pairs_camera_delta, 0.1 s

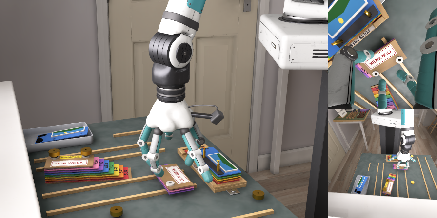R 15 118 1004, 0 94 35, -94 12 -31, 66, tips 0 -41 146, 113 -37 129, 24 33 147, -24 33 147, -111 -36 131. Base. Camera 1264, 0 -94 -34

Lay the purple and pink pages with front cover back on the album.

position x=+0 y=+3 z=+1 thumb thumb_x=+0 thumb_y=+0 thumb_z=+0 index index_x=+0 index_y=+0 index_z=+0 middle middle_x=+0 middle_y=+0 middle_z=+0 ring ring_x=+1 ring_y=-1 ring_z=+0 little little_x=-3 little_y=-1 little_z=-3 | base forward=+0 left=+0 turn_left=+0.0
